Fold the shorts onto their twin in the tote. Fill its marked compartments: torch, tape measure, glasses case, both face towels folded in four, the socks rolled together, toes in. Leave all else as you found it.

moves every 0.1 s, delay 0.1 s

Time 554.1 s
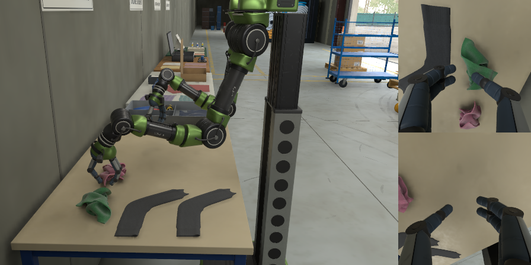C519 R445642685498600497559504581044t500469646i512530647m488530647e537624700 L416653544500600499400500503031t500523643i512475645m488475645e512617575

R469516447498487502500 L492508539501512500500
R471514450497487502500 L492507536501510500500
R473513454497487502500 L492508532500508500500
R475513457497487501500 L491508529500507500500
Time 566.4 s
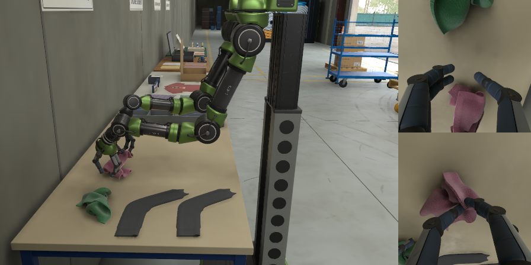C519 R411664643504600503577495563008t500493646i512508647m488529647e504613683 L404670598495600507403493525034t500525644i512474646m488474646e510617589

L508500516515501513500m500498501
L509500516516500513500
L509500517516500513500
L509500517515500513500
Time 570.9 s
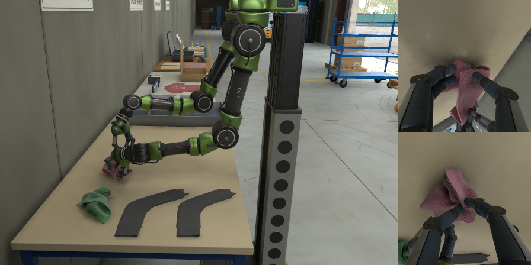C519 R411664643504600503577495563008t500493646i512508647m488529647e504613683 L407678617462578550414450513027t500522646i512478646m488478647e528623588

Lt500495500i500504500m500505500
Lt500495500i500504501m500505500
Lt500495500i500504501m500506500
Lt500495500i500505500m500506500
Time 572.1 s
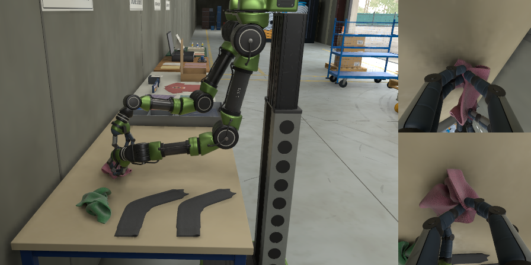C519 R411664643504600503577495563008t500493646i512508647m488529647e504613683 L407678617462578550414450513000t500507647i512495647m488492649e528623588

Lt500481490i500512494m500517492
Lt500471483i500518490m500524487
Lt500469480i500519489m500527485
hold
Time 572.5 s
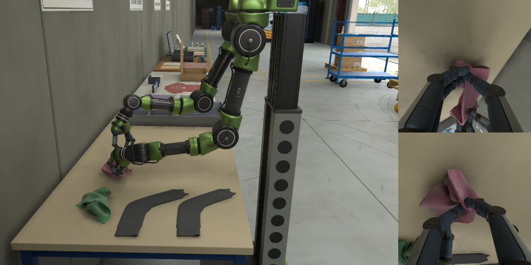C519 R411664643504600503577495563008t500493646i512508647m488529647e504613683 L407678617462578550414450513000t500504645i512500645m488494648e528623588

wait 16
L502498500501500502500t500477485i500513492m500522488
L504497500501499505500t500496495i500496498m500504495
L505496499502498506500t500518500i500477502m500483499
L505496499502497507500t500524501i500472502m500476499
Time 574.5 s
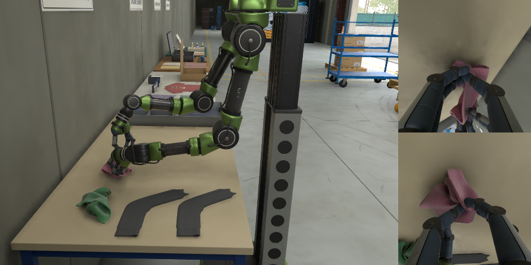C519 R411664643504600503577495563008t500493646i512508647m488529647e504613683 L407678617461577551415449512000t500503644i512499644m488494647e528623588

L505497499502497507500t500530502m500475500
L505497499501497507500t500516501i500487501m500486500
L505497499501497507500t500506500m500495500
L505498499501497507500
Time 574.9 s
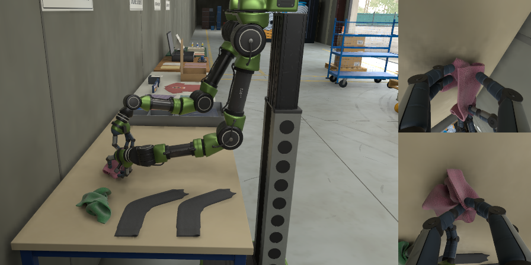C519 R411664643504600503577495563008t500493646i512508647m488529647e504613683 L409677616453572551419442508043t500531645i512473647m488470646e532623588

L505498499502497507500m500501500
L504498499502497507500
L505499499502497507500
L505500499502497507500
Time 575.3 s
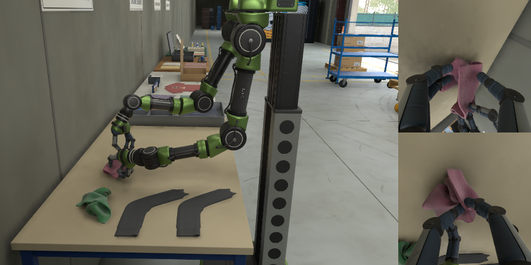C519 R411664643504600503577495563008t500493646i512508647m488529647e504613683 L410676615446567551423436504044t500532645i512471647m488470646e536624588

L505500499502497507500
L504499499501497507500
L503499499
hold
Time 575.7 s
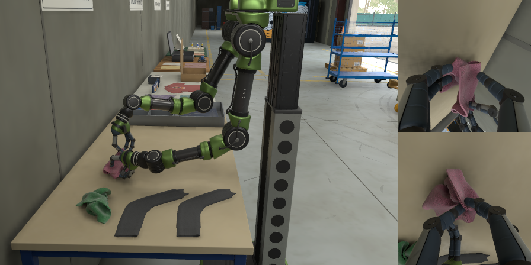C519 R411664643504600503577495563008t500493646i512508647m488529647e504613683 L411676615440562550429430500044t500532645i512471647m488470646e538624589

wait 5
L501499500
hold
hold
L499499502
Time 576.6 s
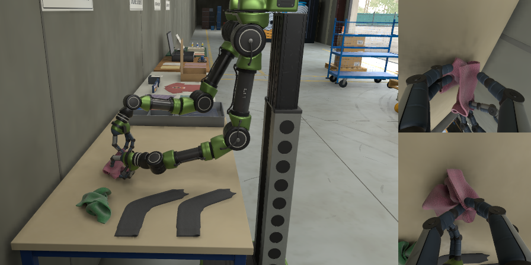C519 R411664643504600503577495563008t500493646i512508647m488529647e504613683 L411676615438561550430429500044t500532645i512471647m488470646e539624589

L498500503
L495500506
L494501507
L492500509
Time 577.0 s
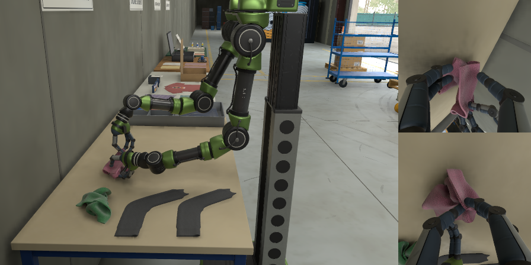C519 R411664643504600503577495563008t500493646i512508647m488529647e504613683 L410676616438561550430429500044t500532645i512471647m488470646e538624589

L491500509
L490499508
L490499507
L490499505
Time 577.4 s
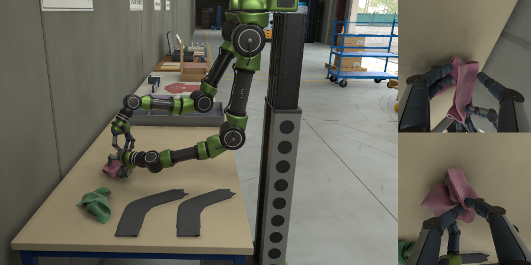C519 R411664643504600503577495563008t500493646i512508647m488529647e504613683 L407677618438561550430429500044t500532645i512471647m488470646e535624589

L490498505
L491497504
L493496504
L494495503
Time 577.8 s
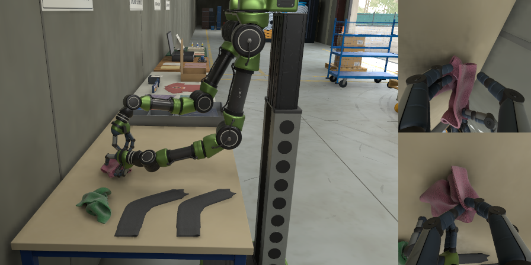C519 R411664643504600503577495563008t500493646i512508647m488529647e504613683 L403676620438561550430429500044t500532645i512471647m488470646e531623589

L497495502
hold
hold
hold
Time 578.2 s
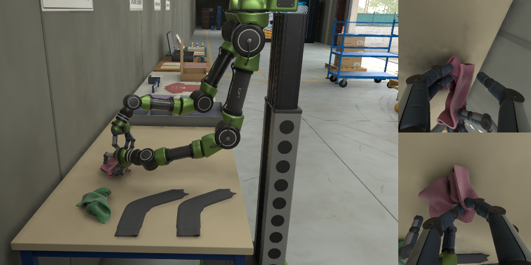C519 R411664643504600503577495563008t500493646i512508647m488529647e504613683 L402675621438561550430429500044t500532645i512471647m488470646e530623589

L499500501t500496500i500505500m500504500
L498502502t500495500i500506500m500505500
L497503502t500495500i500506500m500505500
L497504502t500495500i500506500m500505500
L497504502t500495500i500506500m500505500
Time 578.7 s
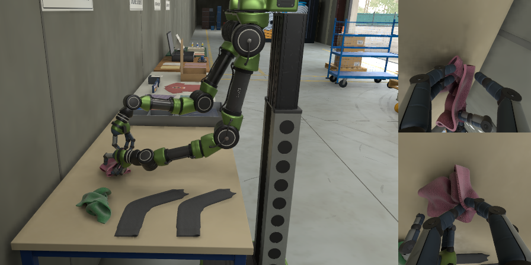C519 R411664643504600503577495563008t500493646i512508647m488529647e504613683 L401676621438561550430429500034t500527645i512476647m488475646e529623589

L497504502t500495500i500506500m500505500
L497504502t500495500i500506500m500505500
L497503502t500495500i500506500m500505500
Lt500495500i500506500m500505500
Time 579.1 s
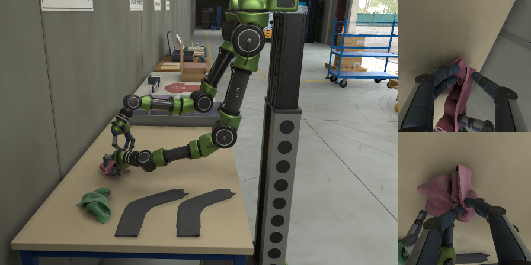C519 R411664643504600503577495563008t500493646i512508647m488529647e504613683 L400677622438560550430428500022t500520645i512483647m488480646e527622590

Lt500495500i500506499m500505500
Lt500495500i500506499m500505500
Lt500495500i500506500m500505500
Lt500495500m500505500
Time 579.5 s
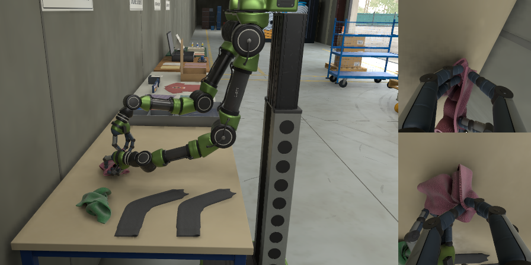C519 R411664643504600503577495563008t500493646i512508647m488529647e504613683 L399678622438561550430429500009t500514645i512490646m488486647e526622590

Lt500495500i500505500m500505500
Lt500495500i500506500m500505500
Lt500495500i500506500m500505500
Lt500494500m500506500
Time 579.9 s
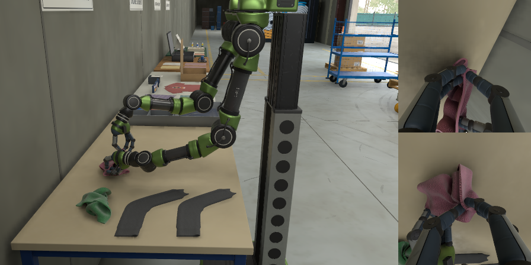C519 R411664643504600503577495563008t500493646i512508647m488529647e504613683 L399678622438561550430429500001t500510646i512494648m488491647e526622590

Lt500498499i500505499m500507499
Lm500508499
Lt500491496i500508496m500507497
Lt500479490i500516492m500514493
Lt500470483i500523487m500521488
Lt500468480i500525485m500524486
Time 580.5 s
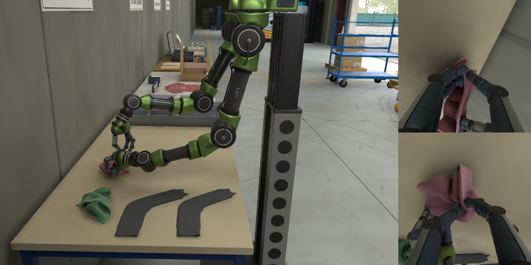C519 R411664643504600503577495563008t500493646i512508647m488529647e504613683 L399678622438561550430429500000t500510646i512497648m488494648e526622590

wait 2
Lt500471482i500520488
R501499501
R502498503
R502497505
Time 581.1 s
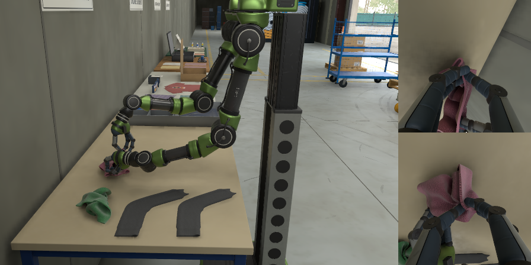C519 R411664643504600503577495563008t500493646i512508647m488529647e504613683 L399678622438561550430429500000t500507645i512501646m488494647e526622590

R502497507
R502496507
R502496507
R503496507
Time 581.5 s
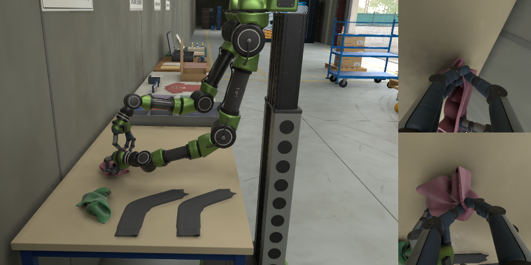C519 R412663645504600503577495563008t500493646i512507647m488529647e505613684 L399678622438561550430429500000t500507645i512501646m488494647e526622590

R503496507
R503497507
R502497507
R502497507
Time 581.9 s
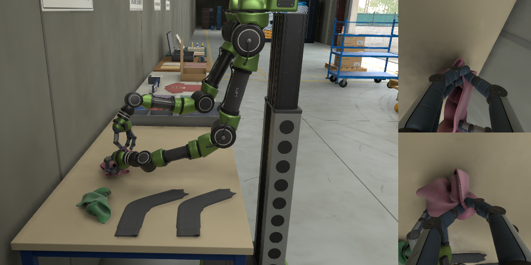C519 R412662647504600503577495563008t500493646i512507647m488529647e506614685 L399678622438561550430429500000t500507645i512501646m488494647e526622590

R502496507
R502496507
hold
hold
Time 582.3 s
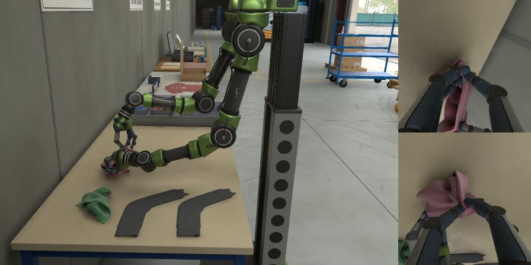C519 R413662649504600503577495563008t500493646i512507647m488529647e506614686 L399678622438561550430429500000t500507645i512501646m488494647e526622590

R502498502
L501500500
hold
R501499501t500523486
Rt500499500
hold
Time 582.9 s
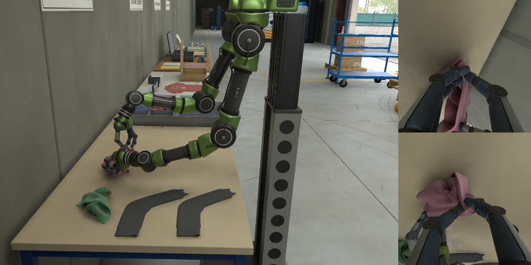C519 R413661650504600503577495563009t500493646i512507647m488529647e507614686 L400678622438560550430429500000t500507645i512501646m488494647e526622590

Rt500499500
Rt500499500
Rt500499500
hold
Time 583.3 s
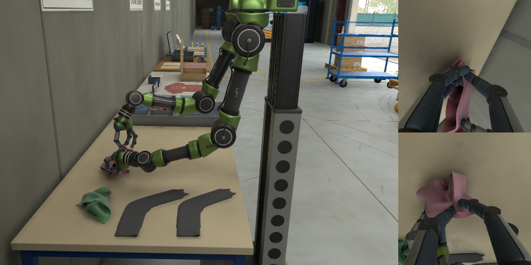C519 R413661650504600503577495563014t500482649i512496643m488529647e506614686 L400678622438561550430429500000t500507645i512501646m488494647e526622590

Rt500502499
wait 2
Rt500504499
Rt500511496i500511506m500495500
hold
Rm500495500
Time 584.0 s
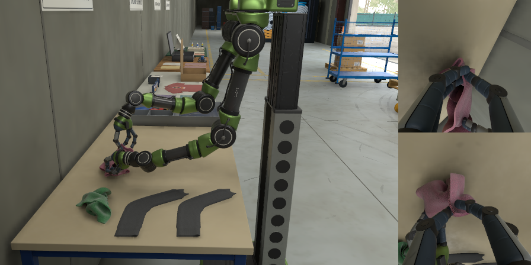C519 R413661650504600503577495563014t500479649i512492641m488529647e506614686 L400678622438561550430429500000t500507645i512501646m488494647e526622590

Rt500505498m500495500
R501498500499500500500i500502501m500495500
R500495500497501501500m500495500
R499492500494502501500m500495500
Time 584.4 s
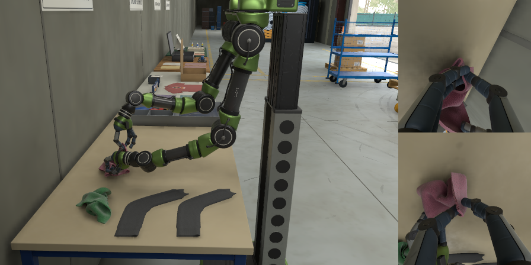C519 R413661650504600503577495563008t500487646i512503646m488522647e506614686 L400678622438561550430429500000t500507645i512501646m488494647e526622590

R498491499492503502500m500495500
R498490499491504501500m500495500
R498490498491504502500m500495500
R498490498491504502500m500495500
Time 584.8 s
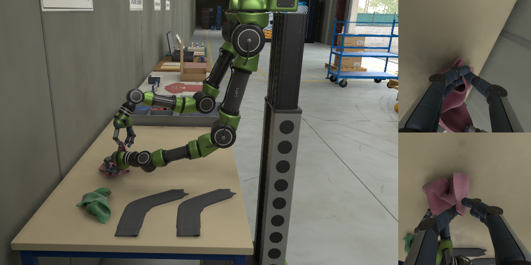C519 R412659649502600496579501561006t500487646i512503647m488516647e507615687 L400678622438561550430429500000t500507645i512501646m488494647e526622590

R497490499491503502500m500495500
R498490499491503501500m500495500
R497489499491503502500m500495500
R498490498492503502500m500495500
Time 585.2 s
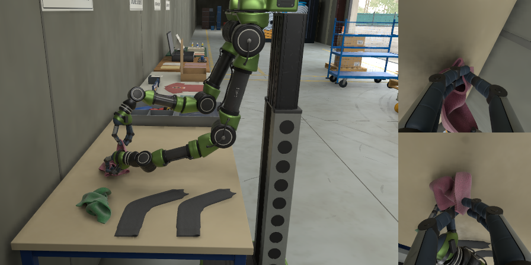C519 R411656649500599486581509557003t500487646i512503647m488511647e508616689 L400678622438561550430429500000t500507645i512501646m488494647e526622590

R498490498492504502500m500495500
R498490498491504502500m500495500
R498490498491504502500m500494500
R498490499491503502500t500502499i500499499m500499499
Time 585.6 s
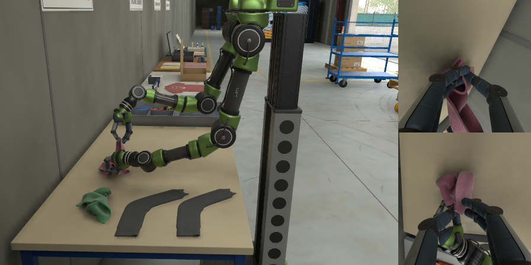C519 R410652648496597476583516553000t500487646i512503647m488505647e510616690 L400678622438561550430429500000t500507645i512501646m488494647e526622590

R498490499491503502500i500499500m500500499
R498490499492503501500t500503499m500500499
R499493499
R500496499497501500500
